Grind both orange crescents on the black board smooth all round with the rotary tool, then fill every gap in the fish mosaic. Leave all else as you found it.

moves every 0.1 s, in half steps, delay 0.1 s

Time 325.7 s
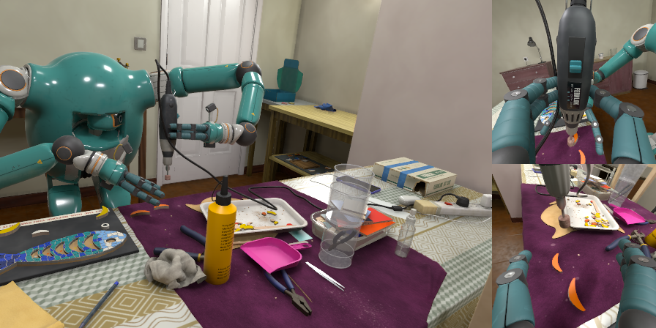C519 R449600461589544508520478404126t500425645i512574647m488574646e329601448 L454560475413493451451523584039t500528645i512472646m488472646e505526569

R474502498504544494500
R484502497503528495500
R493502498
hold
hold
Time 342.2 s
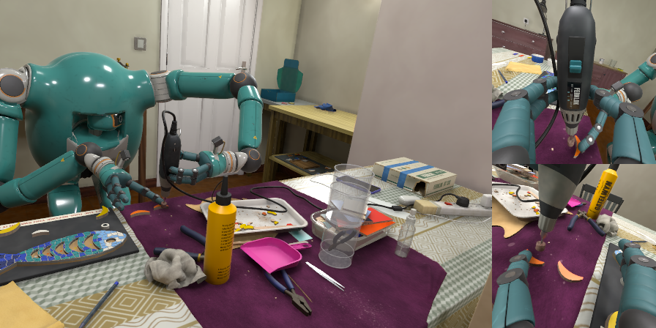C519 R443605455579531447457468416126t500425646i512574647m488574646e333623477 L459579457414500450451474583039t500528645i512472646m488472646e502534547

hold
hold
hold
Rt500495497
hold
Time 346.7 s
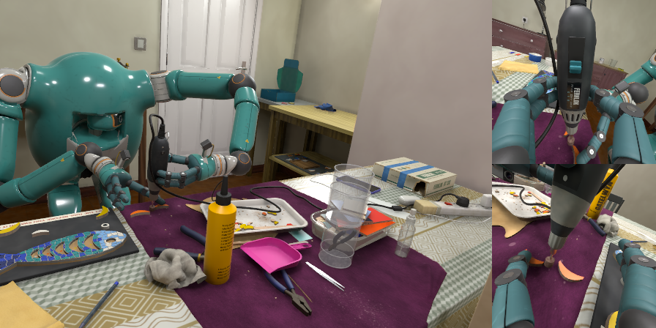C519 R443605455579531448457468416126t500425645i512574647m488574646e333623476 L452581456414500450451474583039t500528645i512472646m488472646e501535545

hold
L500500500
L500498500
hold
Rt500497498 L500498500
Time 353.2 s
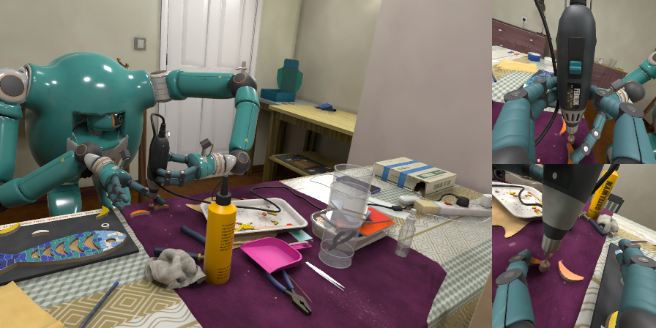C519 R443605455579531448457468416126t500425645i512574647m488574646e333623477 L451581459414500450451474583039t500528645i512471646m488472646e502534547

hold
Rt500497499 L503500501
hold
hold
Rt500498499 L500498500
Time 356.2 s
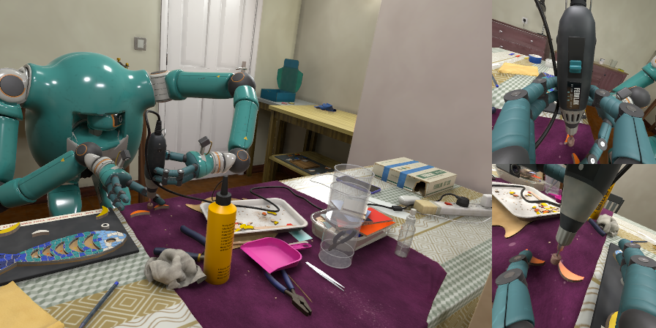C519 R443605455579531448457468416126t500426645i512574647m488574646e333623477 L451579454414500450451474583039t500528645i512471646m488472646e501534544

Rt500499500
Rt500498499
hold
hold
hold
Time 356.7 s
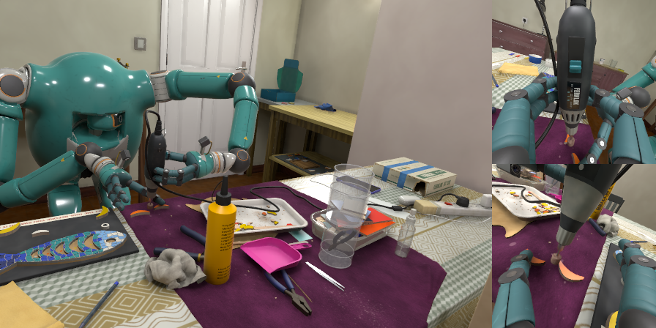C519 R443605455579531448457468416126t500426646i512574647m488574646e333623477 L451579454414500450451474583039t500528645i512471646m488472646e501534544

Rt500497498
hold
hold
Rt500497499
hold
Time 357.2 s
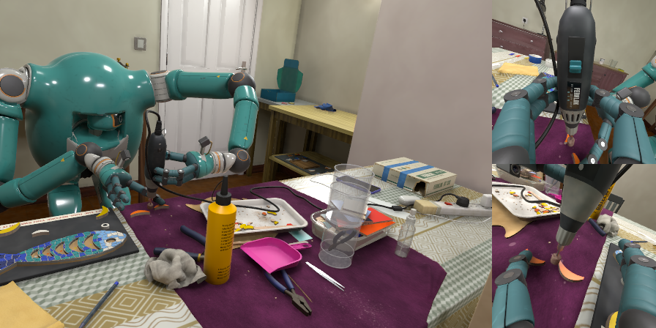C519 R443605455579531448457468416126t500426645i512574647m488574646e333623477 L451579454414500450451474583039t500528645i512471646m488472646e501534544

Rt500498500
hold
hold
Rt500498499
hold
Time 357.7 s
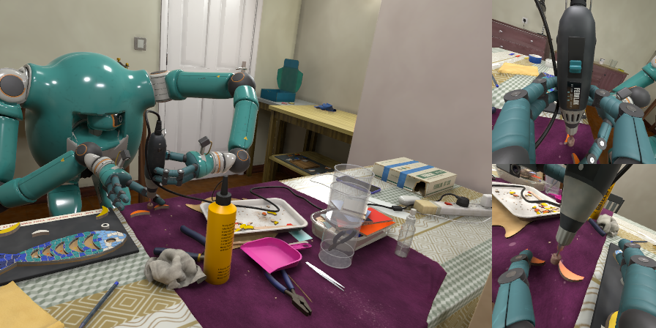C519 R443605455579531448457468416126t500426646i512574647m488574646e333623477 L451579454414500450451474583039t500528645i512471646m488472646e501534544

hold
Rt500497499
hold
hold
hold
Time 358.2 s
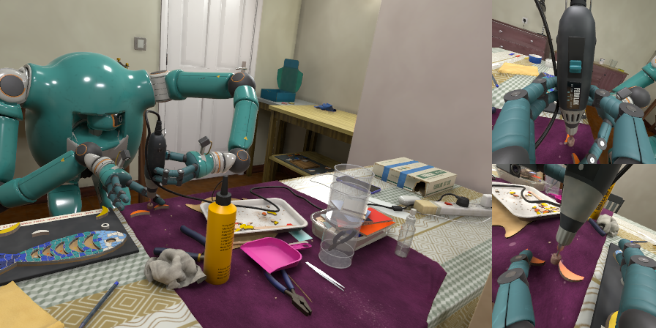C519 R443605455579531448457468416126t500426646i512574647m488574646e333623477 L451579454414500450451474583039t500528645i512471646m488472646e501534544

Rt500497498
hold
hold
R499512496e501494489 L502482493
R501506496 L506464485
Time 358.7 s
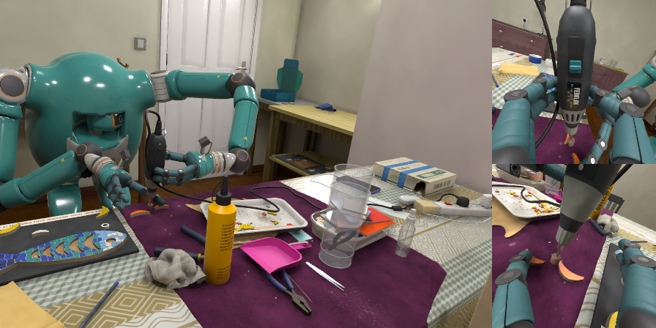C519 R443605455579531448457468416126t500426645i512574647m488574646e333623477 L451579454414500450451474583039t500528645i512471646m488472646e501534544

R501498496 L509462472
R501488496t500499500 L510474459
R496474495497496503500t500500501 L511480450
R489466491501492502500t500501501 L509482451e480502458
R469478477511478503500 L504488469
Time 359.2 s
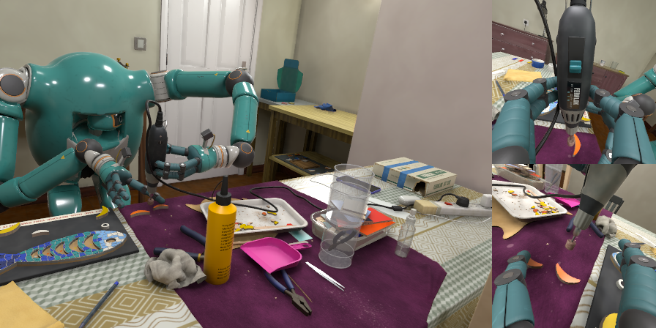C519 R443602454579533448459466416126t500424645i512574647m488574646e334622473 L453572445414500450451474583039t500528645i512471646m488472646e498532539

R450496464520464504500
R446504465522462503500
R455506473519468500500
R473506484513482500500
hold
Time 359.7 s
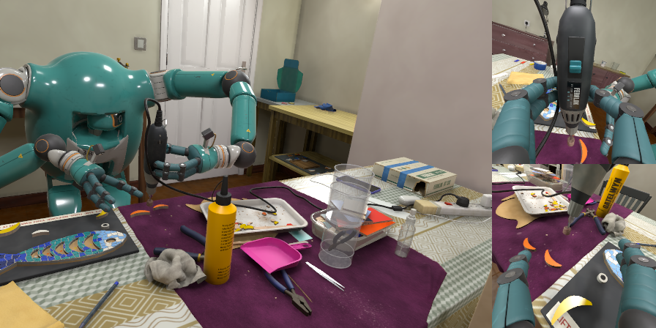C519 R432601447588540476483479404126t500425645i512574647m488574646e314610458 L453571441414500450451474583039t500528645i512471646m488472646e496532535

R498502501
Re497494492 L500498500
hold
R500500500500498500500
hold
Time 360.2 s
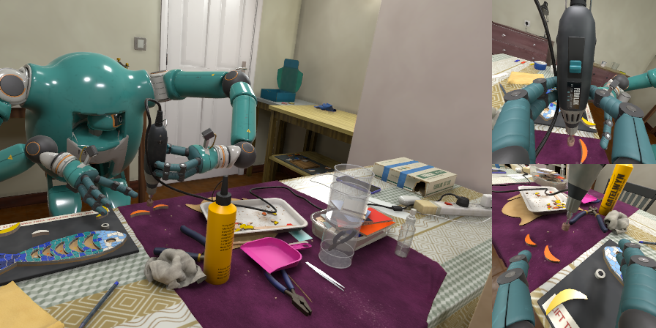C519 R431601446589541479486481403126t500425645i512574647m488574646e311607456 L454571441414500450451474583039t500528645i512471646m488472646e496533535

hold
hold
hold
hold
hold
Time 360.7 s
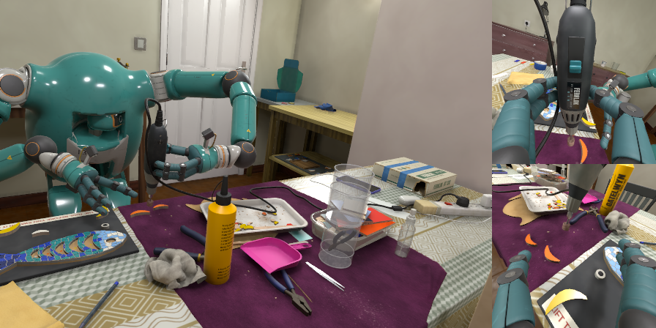C519 R431601446589541480487481403126t500425645i512574647m488574646e311607455 L454571441414500450451474583039t500528645i512471646m488472646e496533535

hold
hold
hold
hold
hold
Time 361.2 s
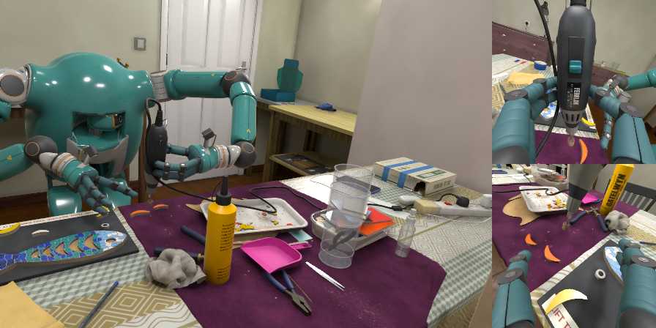C519 R431601446589541480487481403126t500425645i512574647m488574646e311607455 L454571441414500450451474583039t500528645i512471646m488472646e496533535

hold
hold
hold
hold
R485482505 L504494513497494499500
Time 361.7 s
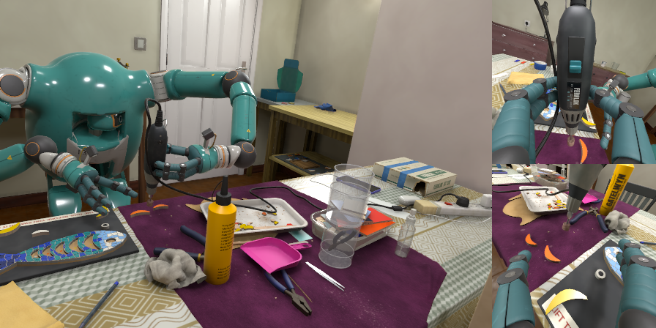C519 R431601446589541480487481403126t500425645i512574647m488574646e311607455 L454571441414500450451474583039t500528645i512471646m488472646e496533535

R469462508 L507488527494484496500
R454440513 L511480545491472491500
R453424516503500501500 L513478557488466489500
R482412516507498502500 L515476563487462487500
R518406517511498503500 L515478563487462487500
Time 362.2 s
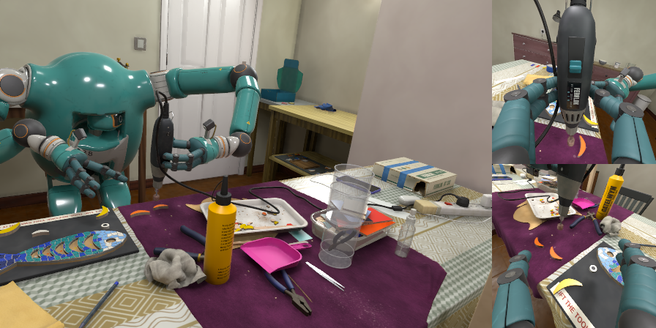C519 R423589449589541480487482403126t500425645i512574647m488574646e306601452 L456567450425501434435482574039t500528645i512471646m488472646e502527552

R537402517513496502500 L513478563487462487500
R544400517513496502500e597438444 L512480561489464487500
R544404517514498504500e596432451 L508482550492472490500
R542408518514500504500e593432463 L506486536493480492500
R540426518511506501500 L502492518
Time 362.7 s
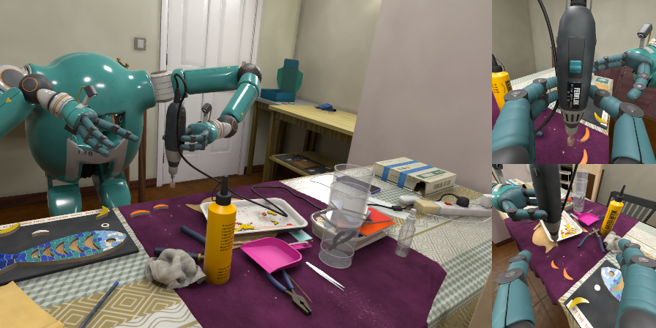C519 R431564453588545487489493401126t500425645i512574647m488574646e329586438 L460562465450501413413497550039t500528645i512472646m488472646e506528581

R539448521508514499500 L499496504497498499500
R535470522505522496500
R533484523501528496500
R533494523499532496500
R531498523499534496500
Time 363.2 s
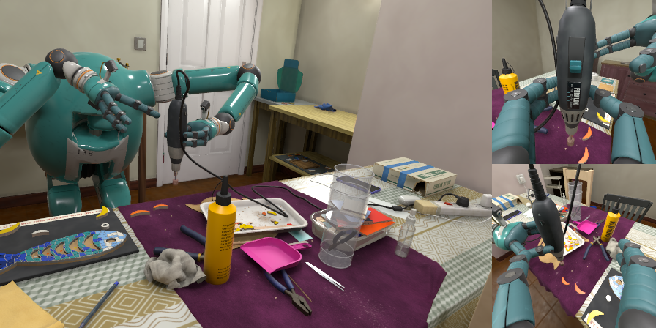C519 R441551458586545477474500403126t500425645i512574647m488574646e351575436 L460561467454500411411500546039t500528645i512472646m488472646e506529584

R526502521501528496500
R518500515499520496500
R508500506499512498500
hold
R498500501500500500500
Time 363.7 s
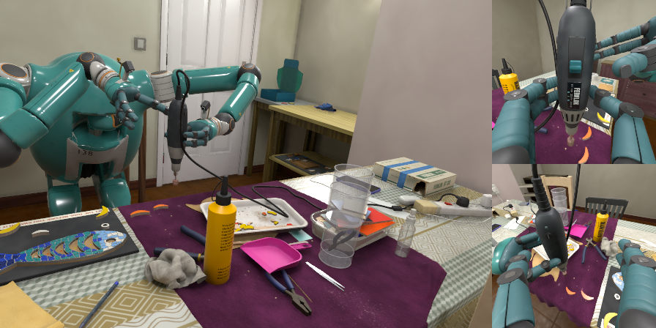C519 R447551462580542458453500412126t500425645i512574647m488574646e365572440 L460561467454500411411500546039t500528645i512472646m488472646e506529584

R498500501e494494496
hold
hold
hold
hold
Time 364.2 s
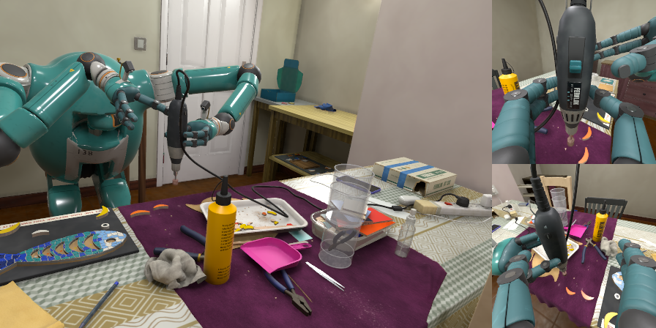C519 R447551462580542458453500412126t500425645i512574647m488574646e365571440 L460561467454500411411500546039t500528645i512472646m488472646e506528584

L498498501
hold
L499498503
hold
hold
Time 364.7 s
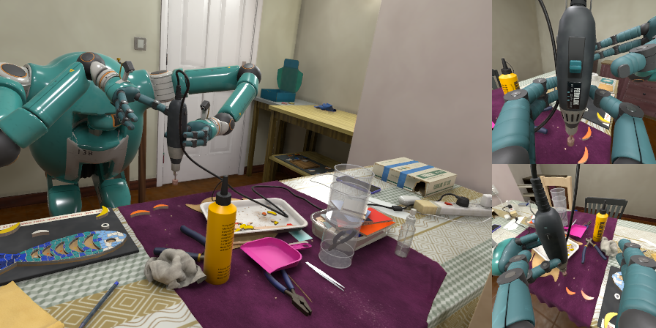C519 R447551462580542458453500412126t500425645i512574647m488574646e365571440 L460561467454500411411500546039t500528645i512472646m488472646e506528584

hold
hold
hold
hold
hold
